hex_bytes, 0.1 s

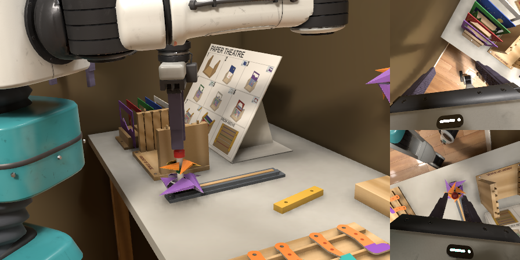R -47 282 847, 0 100 0, 4 0 100, 45. L -364 213 1202, 0 100 0, 91 0 -42, 128. Base. Camera 416, -1 30 95, 100 4 0

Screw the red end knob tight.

80F7AE70A800800800A69800800800800800800000800800800
